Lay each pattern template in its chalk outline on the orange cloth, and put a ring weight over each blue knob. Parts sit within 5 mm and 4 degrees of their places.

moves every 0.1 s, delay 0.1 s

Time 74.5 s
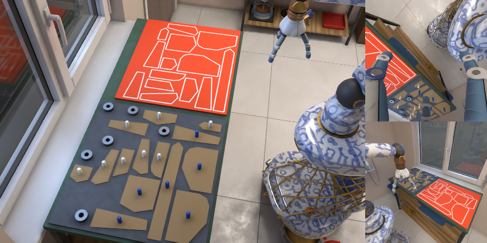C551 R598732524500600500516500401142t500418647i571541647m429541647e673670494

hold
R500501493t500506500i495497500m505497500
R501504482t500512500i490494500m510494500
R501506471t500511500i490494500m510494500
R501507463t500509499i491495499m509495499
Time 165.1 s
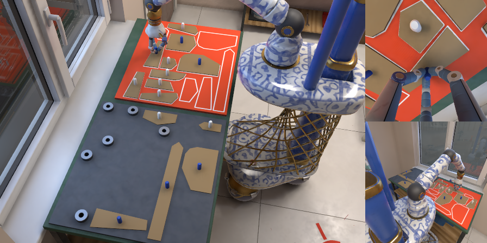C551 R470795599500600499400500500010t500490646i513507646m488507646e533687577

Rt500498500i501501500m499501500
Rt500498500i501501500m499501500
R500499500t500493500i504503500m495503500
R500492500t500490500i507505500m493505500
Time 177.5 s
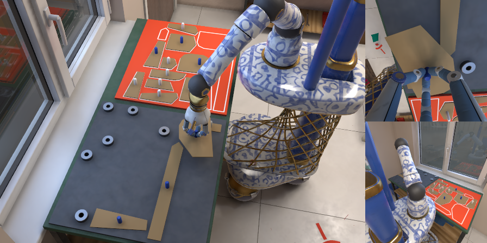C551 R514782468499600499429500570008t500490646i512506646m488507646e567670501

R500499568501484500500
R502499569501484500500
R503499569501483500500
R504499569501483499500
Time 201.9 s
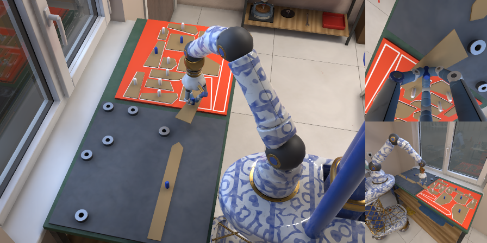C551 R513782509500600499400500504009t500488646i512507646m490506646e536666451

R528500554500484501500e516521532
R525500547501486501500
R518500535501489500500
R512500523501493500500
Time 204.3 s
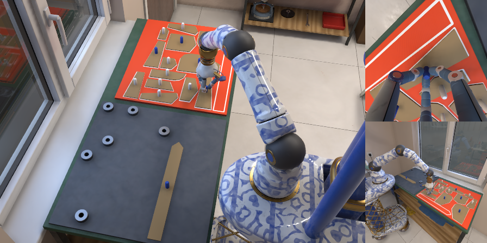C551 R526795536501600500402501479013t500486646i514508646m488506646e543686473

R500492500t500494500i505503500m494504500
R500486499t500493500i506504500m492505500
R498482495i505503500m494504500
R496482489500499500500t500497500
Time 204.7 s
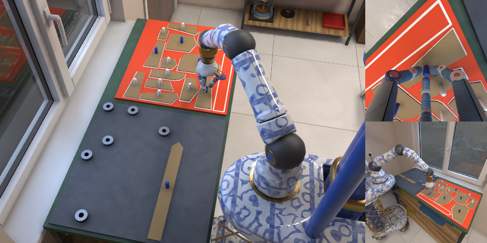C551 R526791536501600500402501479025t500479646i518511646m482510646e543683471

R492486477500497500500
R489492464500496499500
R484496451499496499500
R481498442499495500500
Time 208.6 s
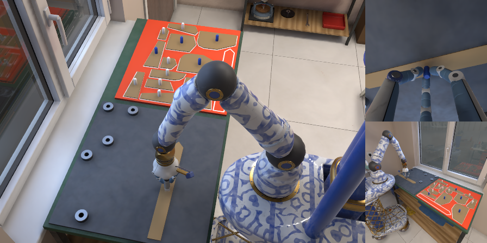C551 R487796419500600500417500444013t500486646i513508647m487507647e521661411

Rt500502499i497498498m504498498
Rt500507496i489494493m511494493
R500498500t500513493i482490488m518490488
R500488500t500515492i480489487m519489487
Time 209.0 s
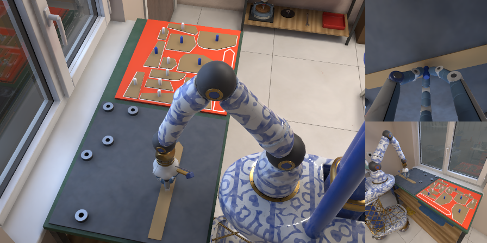C551 R487796419500600500417500444010t500487646i512507646m489506646e521661411

R500477501
R502470505
R504469510i481489488
R510477522
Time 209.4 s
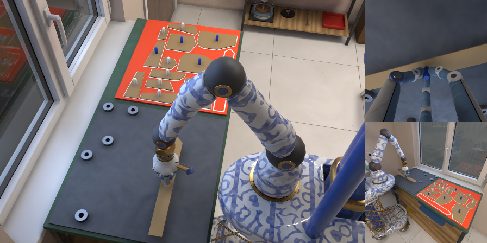C551 R487786420500600500417500444009t500488646i511507646m489506646e530654411

R515487535
R520494547
R524498555
R527500559
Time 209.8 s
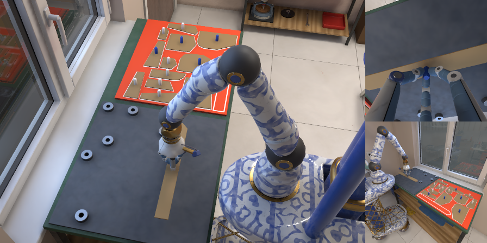C551 R494781436500600500417500444009t500488646i511507646m489506646e536652419

R527500560e508502525
R527500560
R527500560
R527500560
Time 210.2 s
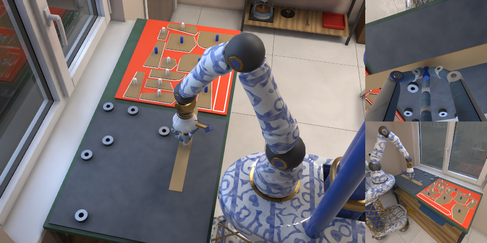C551 R506781462500600499417500444009t500488646i511507646m489506646e540653431

R526500559
R526500559
R527500560
R527500560501500501500
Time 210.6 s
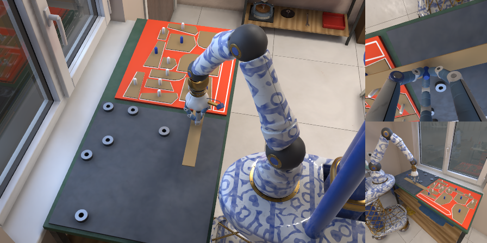C551 R517781487501600499417500444009t500488646i511507646m489506646e544658445

R526500559
R526500560
R526500559e507522530
R526500559
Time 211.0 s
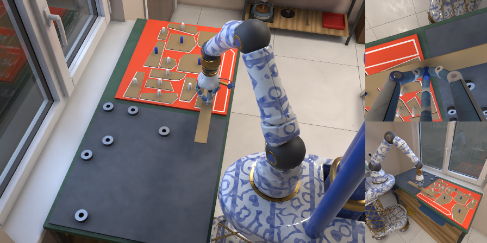C551 R529781513500600499417500444009t500488646i511507646m489506646e549665458

R526500559
R527500560
R526500560
R523500554
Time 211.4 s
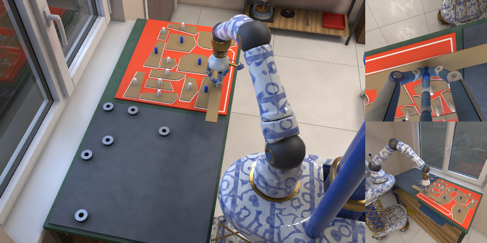C551 R540781538500600499417500444009t500488646i511507646m489506646e554679472

R521500547
R515500535
R510500524
R504500512
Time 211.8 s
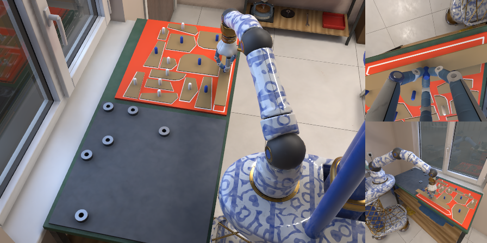C551 R548781556500600499417500444009t500488646i511507646m489506646e558693481

hold
hold
hold
hold
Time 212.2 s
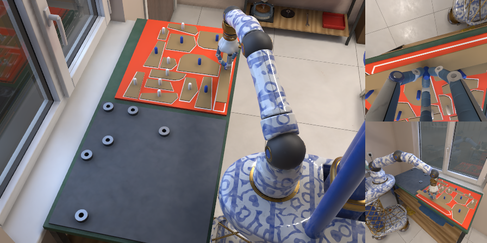C551 R549781558500600500417500444009t500488646i511507646m489506646e559693481

R498512500500501499500
R497524500499502497500
R498530500
R500526500500501499500
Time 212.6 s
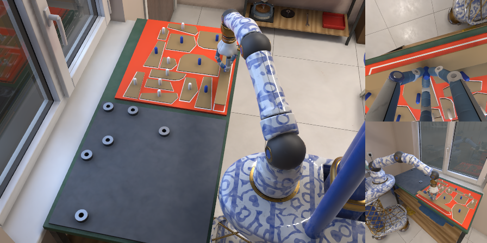C551 R548788558503600499416502446009t500488646i511507646m489506646e557699483

R500519499
R500511499
R500505500
hold
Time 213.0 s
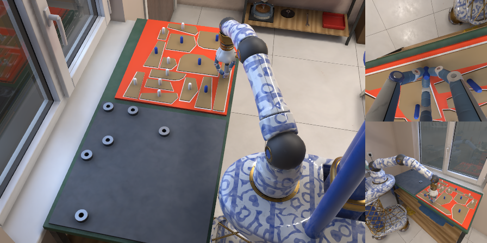C551 R548795558503600499416502446009t500488646i511507646m490506646e557702484

hold
R500502500t500507496i490494495m509495495
Rt500499500i499500500m500500501
Ri501500500m499500500
Rt500499500i501501500m499501500
Rt500498500i501501499m499501499
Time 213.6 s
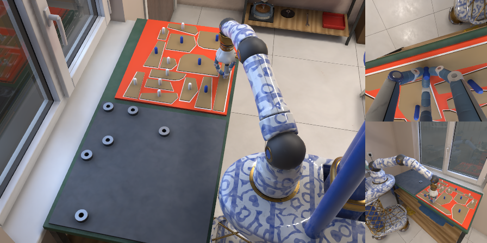C551 R548795558503600499416502446012t500486646i513508647m488506647e557702484

R500499499t500497500i502501500m498501500
R500492500t500491500i508504500m491505500
R499485500t500486500i512507500m487508500
R496481497t500483500i515509500m484510500
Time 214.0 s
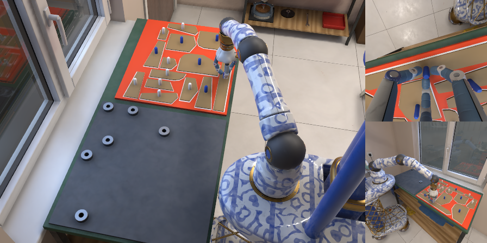C551 R548792558503600499416502446029t500477646i520511646m481510646e557700483

R491481493t500485500i514508500m486509500
R481485486
R470491478
R459496470
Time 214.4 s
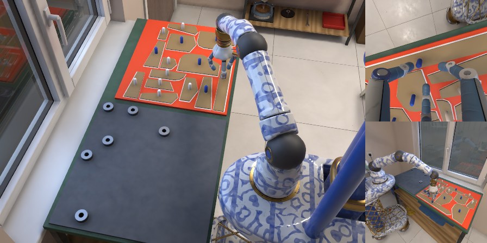C551 R542787553503600500416502446058t500463646i532519646m468519646e555694481

R452499465
R448499462500500501500e471481478
R448499461
R448499461
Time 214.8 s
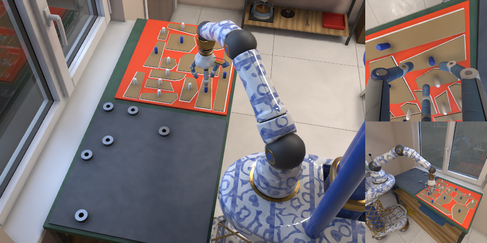C551 R519786536502600500416502446061t500462646i533519646m467519646e541684470

R448500462499499500500
R448500462
R448500461
R448499461
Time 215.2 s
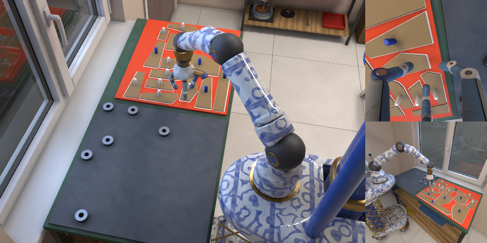C551 R497786520502600500416502445061t500462646i534519646m467519646e530681461

R447500461
R448500462500500501500
R448500462
R448500462500499501500
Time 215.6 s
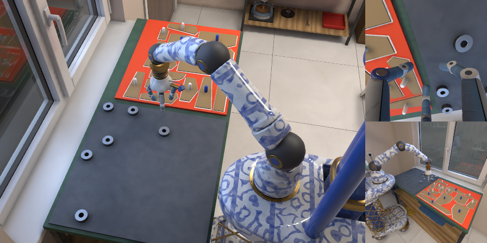C551 R475786504501600500416501445061t500462646i534519646m467519646e520682452

R448501462
R449500462
R449500462
R448500462
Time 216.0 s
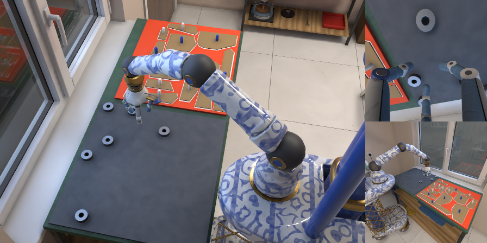C551 R453786488501600500417501445061t500462646i534519646m467519646e510688444

R449501462
R454501466500499501500
R459501470
R469501477
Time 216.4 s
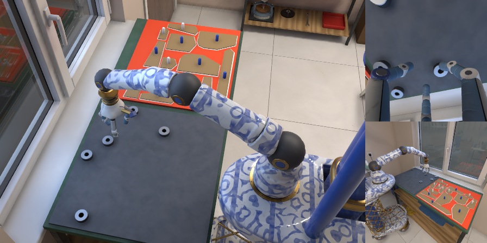C551 R433786473501600500417501444061t500462646i534519646m467519646e501700437

R480501485
R490500493
hold
hold
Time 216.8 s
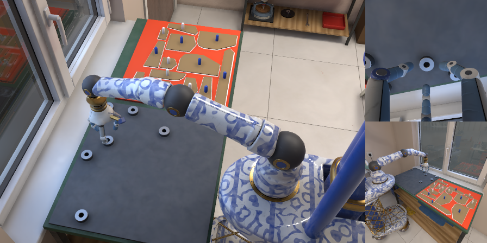C551 R427787469501600500417501444061t500462646i534519646m467519646e499706436

hold
R500513500t500504500i496498500m504498500
R500525500
R500528500i496498500m504498500
R500521501t500504500i496498500m503498500
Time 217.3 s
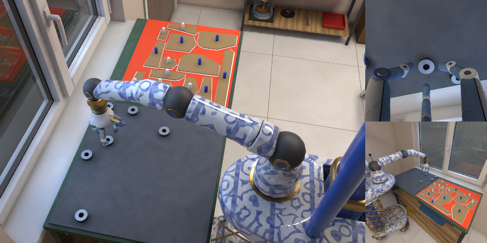C551 R427793469501600500417500444054t500465646i531518646m470518646e498711436

R500514500i496498500m503498500
R500510500t500504500i496498500m503498500
Rt500504500i496498500m503498500
Ri497498500m503498500
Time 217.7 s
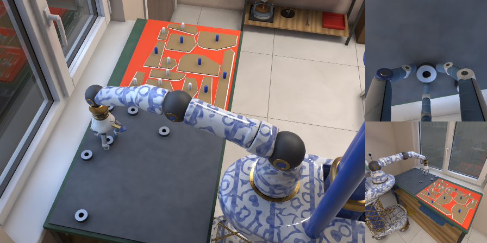C551 R427799469500600500417500444045t500470646i526515646m473516646e497714437

Rt500503500i496498500m503498500
Rt500504500i501500500m503498500
Rt500501500i501500500m503498500
Rt500502499i495497498m504498499
R500498500t500508497i486492495m512493495
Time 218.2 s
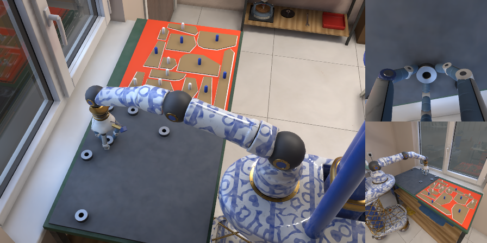C551 R427799469500600500417500444040t500472646i525515646m476514647e497713436

R500490500t500515494i480488491m518489491
R501480501t500516494i480488491m519489490
R504472503t500515494i481489491
R509471507
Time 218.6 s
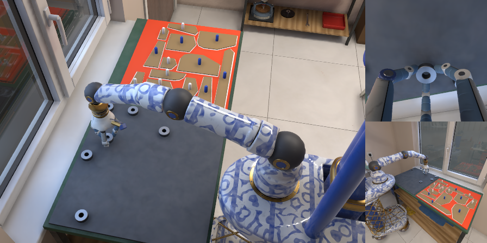C551 R428792470500600500417500444037t500474646i523513646m477513646e498708436

R519478514
R530487522e514467506
R542494531e518466510
R549497535
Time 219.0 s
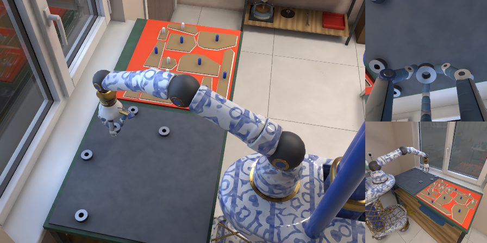C551 R440786478500600500417500444037t500474646i523513646m477513646e504694439

R552498538
R553499539
R553499538
R552499538
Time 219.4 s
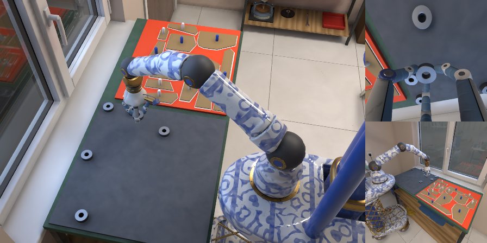C551 R459786493500600500417500444037t500474646i523513646m477513646e512686445

R552499538500500500500
R553499539
R552499538
R551498538
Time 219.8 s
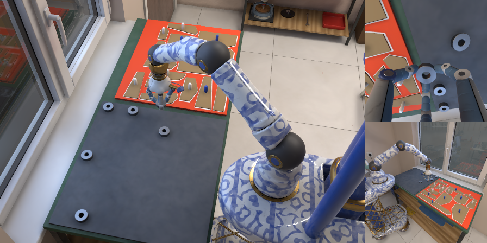C551 R484786511500600500417500444037t500474646i523513646m477513646e526680457

R551499537
R553499538
R552499538
R552499538
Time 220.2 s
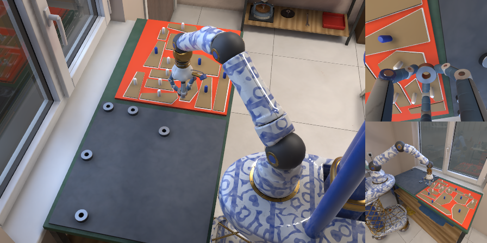C551 R506786527500600500417500444037t500474646i523513646m477513646e537681466

R553500538i482489491m518489491e523510520
R553500539
R552500539
R551499537
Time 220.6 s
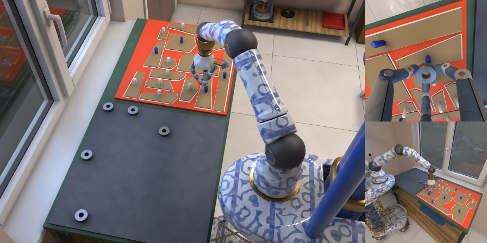C551 R529786543500600499417500444037t500474646i523513646m477513646e547686474

R547499534
R541499530
R531499523
R521499515501499500500
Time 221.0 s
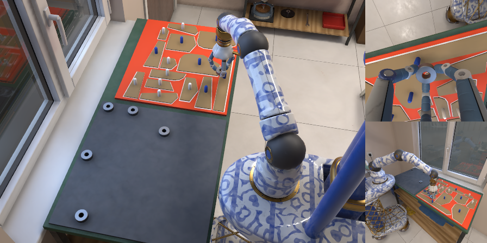C551 R545786555500600499417500444037t500473646i523513646m477512646e555693480

R510499507
hold
hold
hold
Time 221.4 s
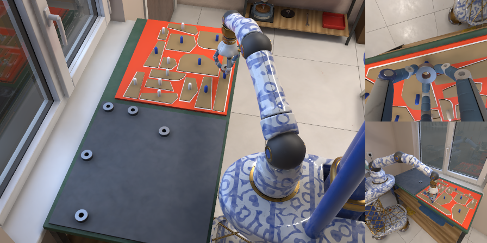C551 R549786558500600500418500443037t500474646i523513646m477513646e558696482

hold
R499499500501500495500
R497499500501500490500
R497500500501500492500
R499500500
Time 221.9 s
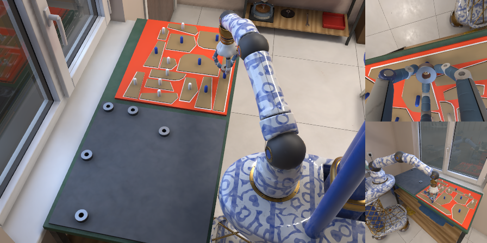C551 R548786558509600501418508443037t500474646i523513646m477513646e554697482

hold
Rt500515493i482488491m517488491
hold
hold
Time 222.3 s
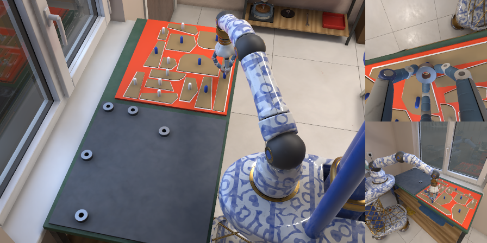C551 R548786558510600502418509443037t500473646i523513646m477512646e554696481

hold
R500500499
hold
hold
hold
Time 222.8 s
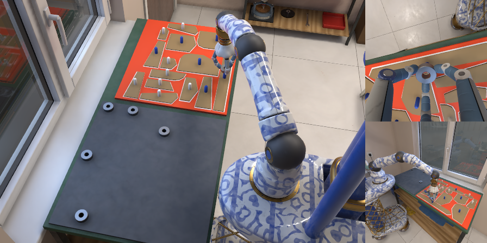C551 R548786558510600502418509443037t500473645i523513646m477512646e554696481

R500502500
R500505500
R500506500
R500507499
R500511499
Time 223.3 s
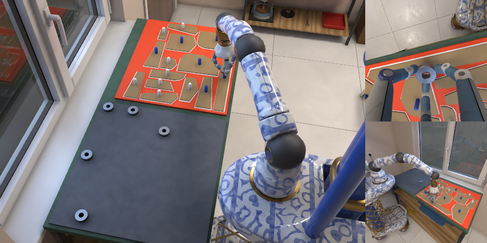C551 R548788558510600502418509443037t500473645i523513646m477512646e554698482

R500515500
R500516500
R501515500
R500510500
